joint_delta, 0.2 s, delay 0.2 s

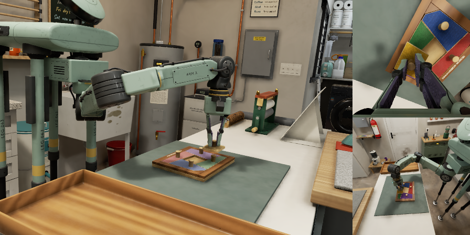R joints 44 106 -76 98 108 -101 -57, 713 68 101, 1 0 -100, -90 -43 -1, 15. Torso joints 598. Base. Camera 1036 -868 360, -44 88 -19, 88 46 7

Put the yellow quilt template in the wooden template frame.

R594490504628519532685485 B500500500
